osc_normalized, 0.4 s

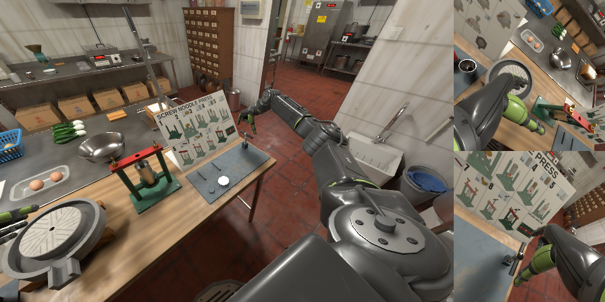R 626 -496 138, 1 0 -100, 98 18 1, 72, tips 15 -12 123, 16 106 123, 7 44 74, -10 40 66, -22 39 59. L 470 257 270, 44 -77 -46, -57 -64 51, 96, tips 15 12 123, 21 -106 124, 4 -106 125, -13 -107 122, -28 -104 102. Base. Camera 94 -44 607, 62 -39 -68, -53 -85 0

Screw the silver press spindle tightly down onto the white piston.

[-0.034, 0.015, -0.157, 0.004, -0.017, -0.013, -0.51, 0.000, 0.000, 0.000, 0.000, 0.000, 0.000, 0.000, 0.000, 0.000, 0.000, 0.000, 0.000, 0.000, 0.000, 0.000, -0.001, 0.002, 0.000, 0.000, 0.000, 0.000, -1.00, 0.000, 0.000, 0.000, 0.000, 0.000, 0.000, 0.000, 0.000, 0.000, 0.000, 0.000, 0.000, 0.000, 0.000, 0.000, 0.000, 0.000, 0.000]
